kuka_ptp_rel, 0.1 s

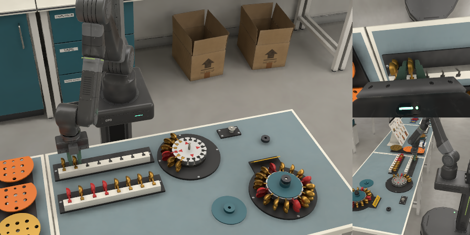R joints 25 41 101 0 37 -26, 419 -236 22, 0 0 -100, -2 100 0, 21. Torso joints 484. Base. Camera 1700 -256 1313, -72 23 -65, 27 96 3

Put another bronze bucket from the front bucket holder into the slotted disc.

GRIP(0.0)
